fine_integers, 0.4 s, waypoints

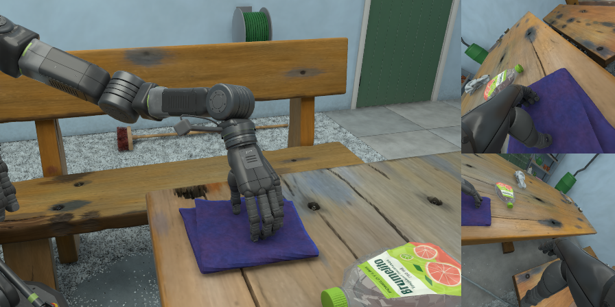R 557 -126 974, 0 0 -100, 100 0 0, 96, tips 15 -12 123, 21 106 124, 4 106 125, -13 107 122, -28 104 102. L 720 231 771, 0 0 -100, -81 59 0, 74, tips 14 -2 125, 21 -91 125, 4 -91 125, -12 -92 122, -28 -93 108. Camera 1006 -324 1209, -45 78 -43, 87 50 0
55734,-12621,97368,-22198,-22214,43,9600,1494,-1202,12307,2111,10563,12424,394,10632,12533,-1255,10667,12163,-2816,10435,10223,71987,23138,77123,-14234,27964,-46,7408,1426,-225,12462,2082,-9118,12533,412,-9147,12511,-1246,-9223,12157,-2795,-9330,10765

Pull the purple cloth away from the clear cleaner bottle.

55744,-12594,97396,-22205,-22220,30,9600,1492,-1200,12307,2113,10562,12425,393,10631,12533,-1256,10666,12164,-2816,10434,10224,69490,23557,77060,-20569,23782,92,7402,1627,-255,12466,2093,-9193,12558,407,-9093,12531,-1250,-9205,12158,-2798,-9418,10754
